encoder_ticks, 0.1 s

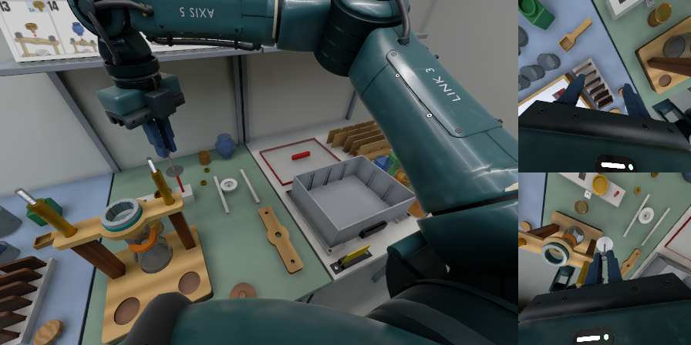R joints 115 9 -97 78 -65 92 30, 461 11 1055, 1 0 -100, 62 -78 1, 10. L joints 115 73 -109 107 -79 81 -10, 443 339 963, 14 -15 -98, -69 -72 1, 68. Torso joints 336. Base. Head -23 42. Camera 106 -33 1271, 68 -29 -67, -39 -92 0
3360,2153,943,2938,1304,3100,2385,10,3355,2874,805,3271,1147,2967,1934,68,336,0,0,2048,1784,2528

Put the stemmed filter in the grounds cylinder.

3389,2077,975,2859,1330,3141,2370,0,3355,2875,805,3271,1147,2966,1933,68,336,0,0,2048,1784,2528
